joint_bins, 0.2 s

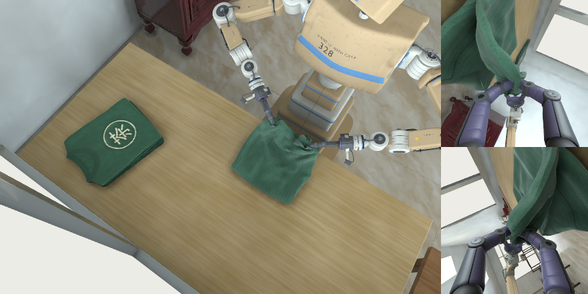R joints 66 55 -77 118 -13 -7 -83, 471 -87 916, 50 82 -28, -49 0 -87, 1, tips 0 -11 144, 0 7 144. L joints 95 55 -118 119 10 -6 -77, 471 100 916, 51 -81 -27, 48 1 87, 1, tips 0 11 145, 0 -7 144. Torso joints 384. Base. Camera 1112 95 2117, -33 -22 -92, -57 82 1

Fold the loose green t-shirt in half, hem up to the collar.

114 130 125 127 142 135 110 0 128 128 128 128 128 128 113 129 126 126 142 134 111 0 128 128 128 128 128 128 128 128 128 128
